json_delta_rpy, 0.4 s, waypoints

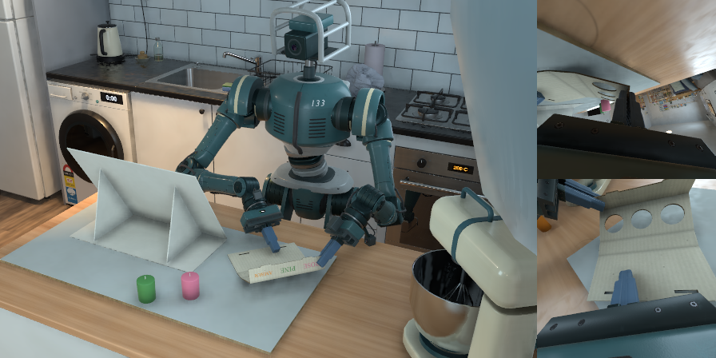R 518 64 26, 55 64 -54, 76 -65 0, 0. L 608 221 73, 68 -41 -61, 71 59 39, 3. Base. Camera 1805 515 869, -85 -31 -42, -35 94 1

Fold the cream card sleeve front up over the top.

{"right": {"position": {"x": 0.2, "y": -2.7, "z": -15.9}, "rotation": {"roll": -1.8, "pitch": 1.8, "yaw": -0.3}}, "left": {"position": {"x": -17.0, "y": -11.7, "z": 25.0}, "rotation": {"roll": 6.7, "pitch": -15.7, "yaw": -4.5}, "grip": 0.00}, "base": {"forward": -0.1, "left": 0.1, "turn_left": 0.0}}
